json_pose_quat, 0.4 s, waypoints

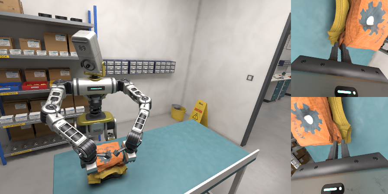R 509 -70 911, -30 10 -95, 95 2 -30, 11. L 504 104 910, -29 -11 -95, -95 -2 30, 11. Base. Camera 1130 -99 1555, -85 41 -34, 41 91 8
{"right": {"position": [0.509, -0.070, 0.911], "rotation": [0.143, -0.696, -0.700, 0.069], "gripper": 0.011}, "left": {"position": [0.504, 0.104, 0.910], "rotation": [0.143, 0.711, -0.685, -0.068], "gripper": 0.011}, "base": [0.000, 0.000, 0.000]}

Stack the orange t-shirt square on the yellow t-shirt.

{"right": {"position": [0.525, -0.071, 0.919], "rotation": [0.109, -0.698, -0.707, 0.035], "gripper": 0.016}, "left": {"position": [0.520, 0.105, 0.919], "rotation": [0.107, 0.714, -0.691, -0.031], "gripper": 0.016}}
